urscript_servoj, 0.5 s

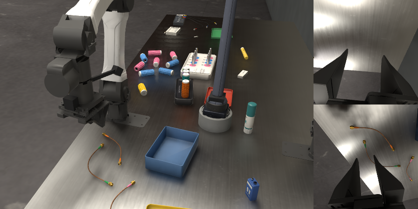R joints 4 -12 122 70 89 12, 230 -277 90, -1 2 -100, 14 99 2, 34. L joints -1 24 73 82 87 -2, 398 296 129, 2 -5 -100, 3 100 -5, 75. Camera 876 107 558, -82 -28 -49, -32 95 0
servoj([0.0635, -0.2039, 2.1330, 1.2222, 1.5523, 0.2021]) # right
rq_move(139) # right
servoj([-0.0102, 0.4194, 1.2809, 1.4264, 1.5181, -0.0386]) # left
rq_move(0) # left

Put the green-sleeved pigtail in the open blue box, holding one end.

servoj([0.0703, -0.2456, 2.2758, 1.1132, 1.5530, 0.2394]) # right
